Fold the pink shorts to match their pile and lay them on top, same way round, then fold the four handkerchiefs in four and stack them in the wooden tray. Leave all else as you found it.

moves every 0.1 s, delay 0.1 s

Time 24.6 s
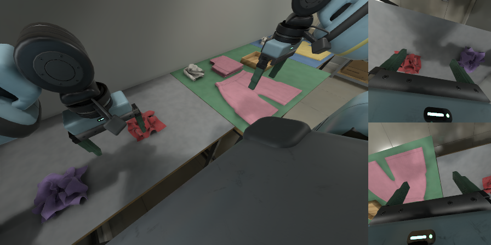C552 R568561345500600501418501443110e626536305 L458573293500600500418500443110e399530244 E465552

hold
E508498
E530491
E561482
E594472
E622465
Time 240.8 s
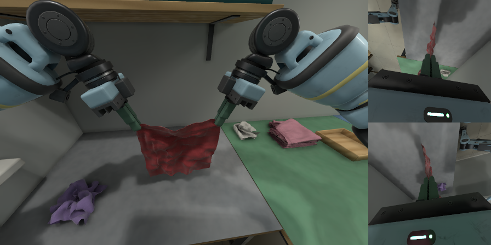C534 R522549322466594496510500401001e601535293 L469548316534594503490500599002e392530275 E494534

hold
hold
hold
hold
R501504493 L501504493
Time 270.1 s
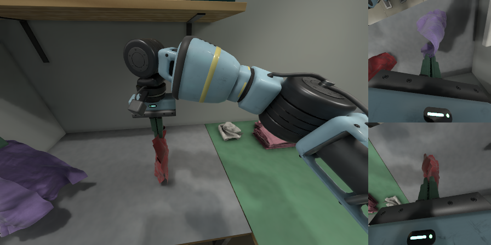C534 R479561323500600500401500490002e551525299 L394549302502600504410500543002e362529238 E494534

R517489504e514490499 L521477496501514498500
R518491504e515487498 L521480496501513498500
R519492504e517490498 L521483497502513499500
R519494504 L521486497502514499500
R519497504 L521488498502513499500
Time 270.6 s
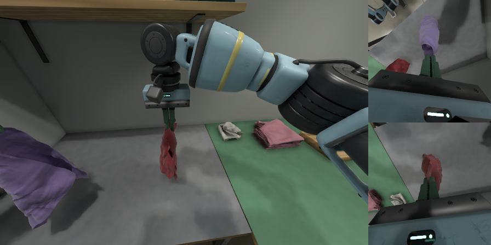C534 R489555325500600500400500490002e559520299 L405537299506600506423500564002e365524242 E494534

R520498505 L521490498501513498500e505492505
R523499505 L521492498501513498500
R526498504 L522493499501513498500
R528499505e525492495 L523493499501513498500
R530499506e527490493 L524493499501513498500
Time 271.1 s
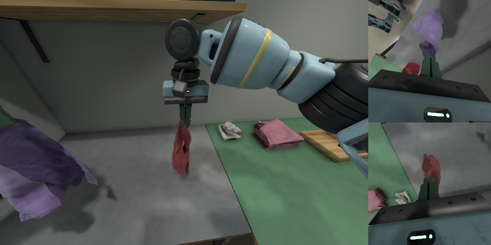C534 R501554327500600500400500490002e570520299 L417532298510599507442500581002e368520246 E494534

R533498505e528496494 L525494499501512498500
R535499505e528502495 L526495499500512498500
R537499506e530503493 L526495500500513498500
R539500507 L527495500501513498500
R540500507 L528496500501513498500
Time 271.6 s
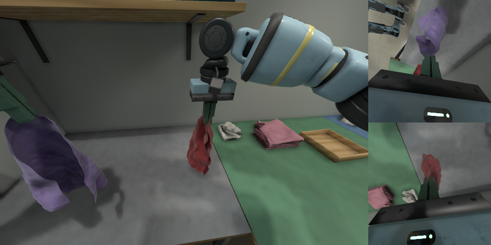C534 R519553330500600500400500490002e585518295 L431528297515599505463501593002e373517252 E494534

R541499506 L528497500501512498500
R540499506 L526498501501511498500
R536500506 L524498501501510499500
R529500505e518501491 L520499501500509499500e511495509
R522500503 L515500501500507499500
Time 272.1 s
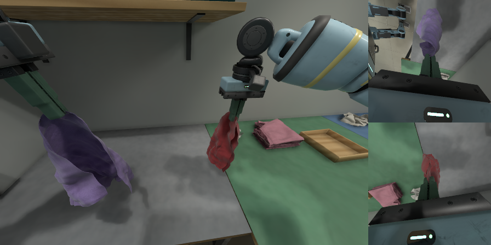C534 R540553334500600500400500490002e600522290 L445527297519598503484500599002e380515260 E494534

R512500502 L507500500
R504500501 L502500500
hold
hold
hold
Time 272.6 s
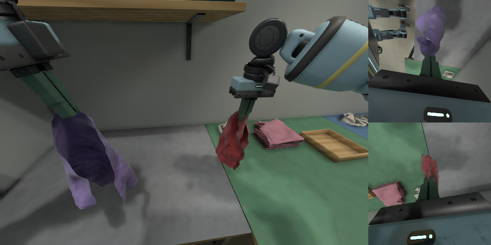C534 R546553335500600500400500490002e604522288 L449527298520598502490500599002e383514262 E494534

hold
hold
hold
hold
hold
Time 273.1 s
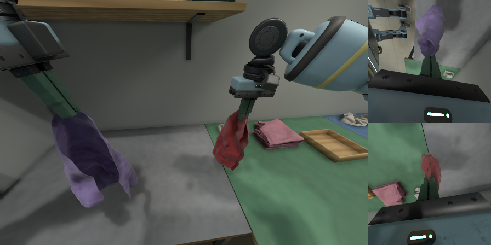C534 R546553335500600500400500490002e604522288 L449527298520598502490500599002e382514262 E494534

hold
hold
hold
hold
hold
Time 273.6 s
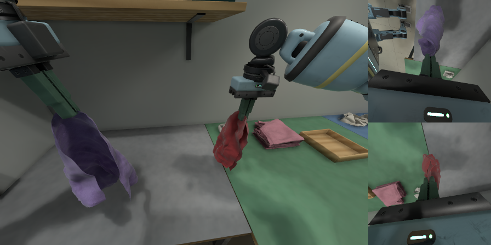C534 R546553335500600500400500490002e604522288 L449527298520598502490500599002e382514262 E494534

hold
hold
hold
hold
hold
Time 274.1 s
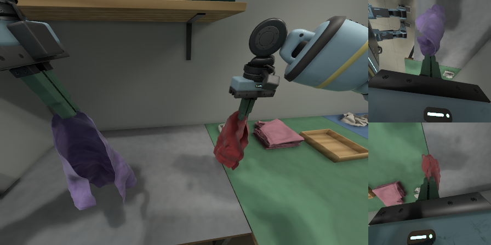C534 R546553335500600500400500490002e604522288 L449527298520598502490500599002e382514262 E494534

hold
hold
hold
hold
hold
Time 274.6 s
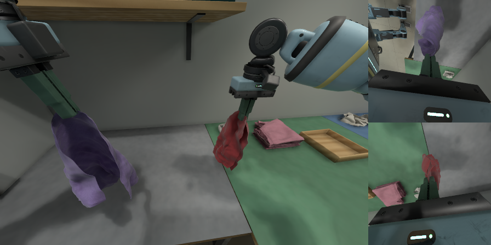C534 R546553335500600500400500490002e604522288 L449527298520598502490500599002e382514262 E494534

hold
hold
hold
hold
hold
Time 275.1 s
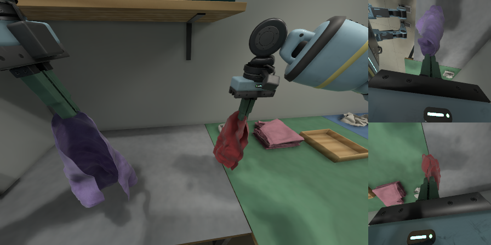C534 R546553335500600500400500490002e604522288 L449527298520598502490500599002e382514262 E494534

hold
hold
hold
hold
hold
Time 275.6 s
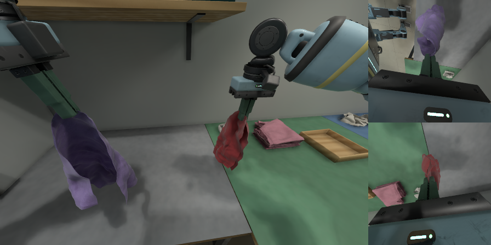C534 R546553335500600500400500490002e604522288 L449527298520598502490500599002e382514262 E494534

hold
hold
hold
hold
hold
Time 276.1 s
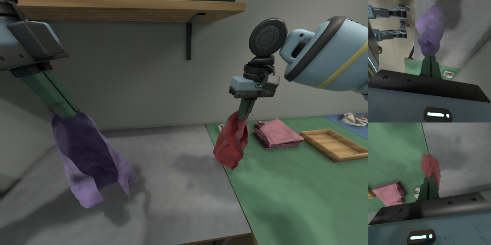C534 R546553335500600500400500490002e604522288 L449527298520598502490500599002e382514262 E494534

hold
hold
hold
B500499500
B500495500
B500492500
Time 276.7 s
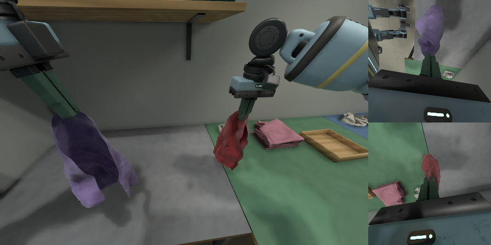C534 R546553335500600500400500490002e604522288 L449527298520598502490500599002e383514262 E494534

B500493500
hold
hold
B500499500
B500497500
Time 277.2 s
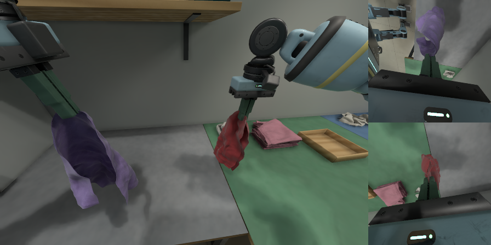C534 R546553335500600500400500490002e603522288 L449527298520598502490500599002e382514262 E494534

B500496500
B500496500
B500495500
B500494500
B500493500
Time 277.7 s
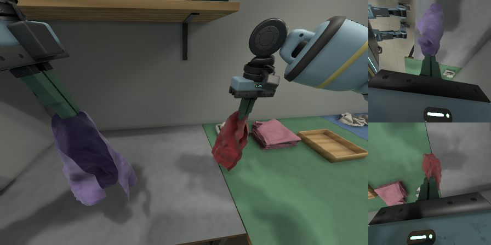C534 R546553335500600500400500490002e604522288 L449527298520598502490500599002e383514262 E494534

B500492500
B500491500
B500491500
B500491500
B500490501
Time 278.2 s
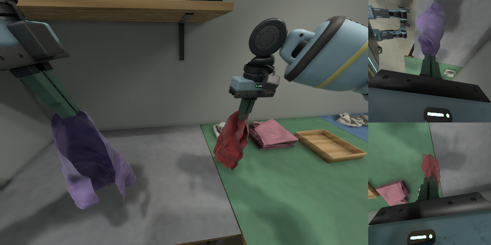C534 R546553335500600500400500490002e604522288 L449527298520598502490500599002e382514262 E494534

B500490501
B500490500
B500489500
B500489500
B500489500
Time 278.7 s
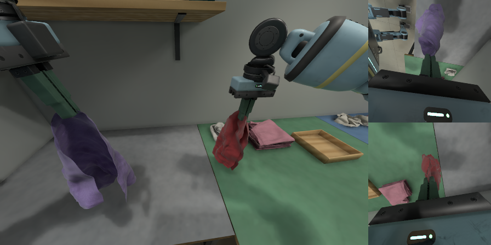C534 R546553335500600500400500490002e604522288 L449527298520598502490500599002e383514262 E494534

B500489500
B500490500
B500490500
B500490500
B500490500
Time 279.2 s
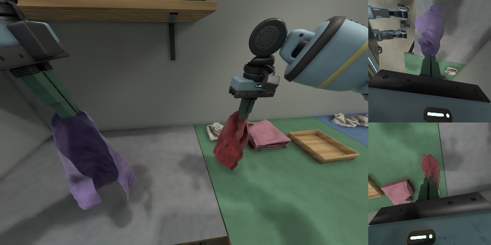C534 R546553335500600500400500490002e604522288 L449527298520598502490500599002e383514262 E494534

B500491500
B500491500
B500492500
B500493500
B500493500
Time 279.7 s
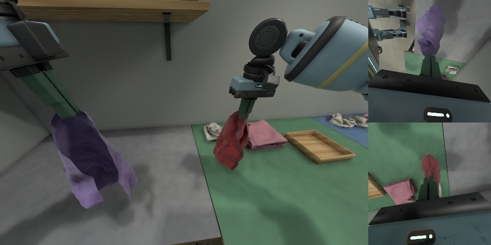C534 R546553335500600500400500490002e604522288 L449527298520598502490500599002e382514262 E494534

B500494500
B500495500
B500496500
B500496500
hold
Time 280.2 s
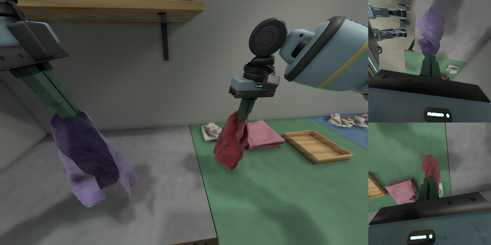C534 R546553335500600500400500490002e603522288 L449527298520598502490500599002e382514262 E494534

B500498500
hold
hold
hold
hold
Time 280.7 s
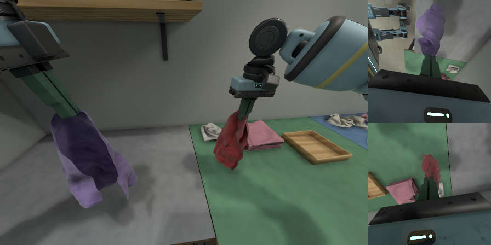C534 R546553335500600500400500490002e603522288 L449527298520598502490500599002e382514262 E494534

hold
hold
hold
hold
hold
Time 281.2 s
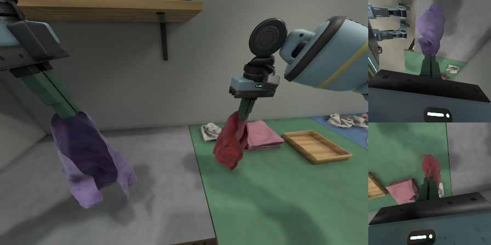C534 R546553335500600500400500490002e604522288 L449527298520598502490500599002e382514262 E494534

hold
hold
hold
hold
hold
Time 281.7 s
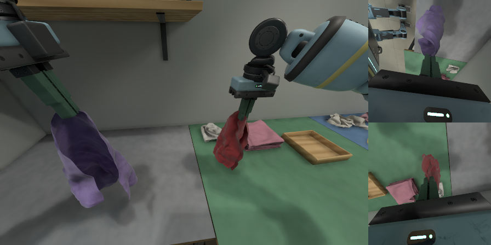C534 R546553335500600500400500490002e604522288 L449527298520598502490500599002e382514262 E494534

hold
hold
hold
hold
hold
hold
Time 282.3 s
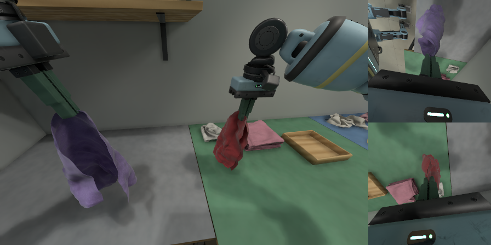C534 R546553335500600500400500490002e604522288 L449527298520598502490500599002e382514262 E494534

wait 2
B497499500
B486494500
B471488500
B461483499
B460483499
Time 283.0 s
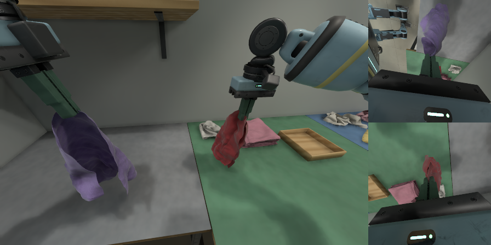C534 R546553335500600500400500490002e603521289 L449527298520598501490501599002e382514263 E494535

B468486500
B483493500
B496497500
B502497500
B502493500
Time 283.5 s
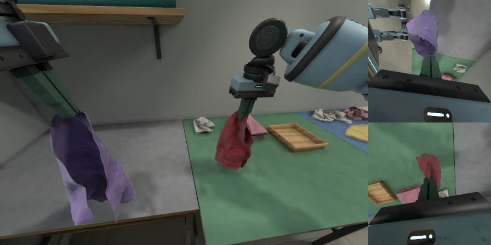C534 R546553335500600500400500490002e604522288 L449527298520598502490500599002e383514261 E494534

B501489500
B500484500
B499481500
B499477500
B500475500
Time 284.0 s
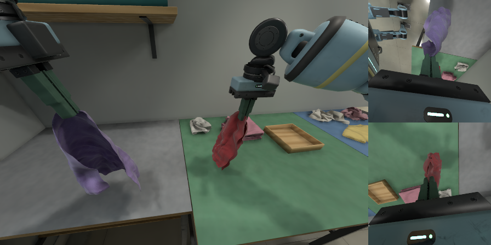C534 R546553335500600500400500490002e602522288 L449527298520598502490500599002e381514261 E494534

B500472500
B500469500
B500467500
B500466500
B500464500
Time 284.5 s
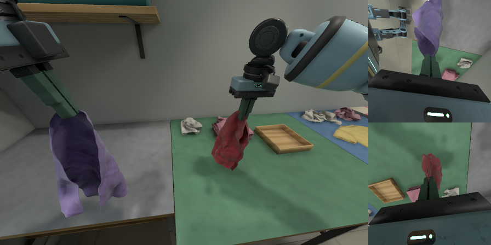C534 R546553335500600500400500490002e602522288 L449527298520598502490500599002e381514261 E494534

B500463501
B500462501
B500461500
B500461500
B500462500
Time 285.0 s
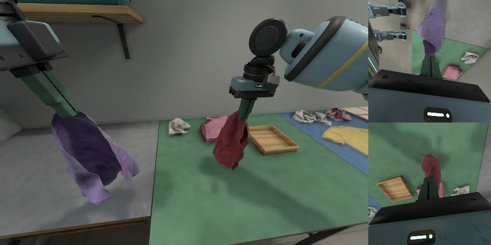C534 R546553335500600500400500490002e601522288 L449527298520598502490500599002e380514261 E494534

B500463500
B500464500
B500465500
B500467500
B500469500
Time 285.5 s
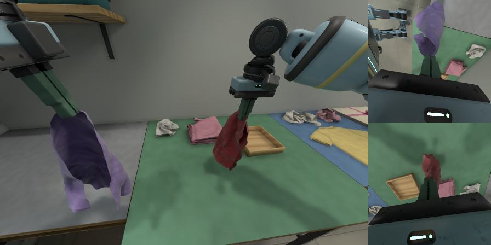C534 R546553335500600500400500490002e602522288 L449527298520598502490500599002e381514261 E494534

B500472500
B500474500
B500477500
B500481500
B500484500
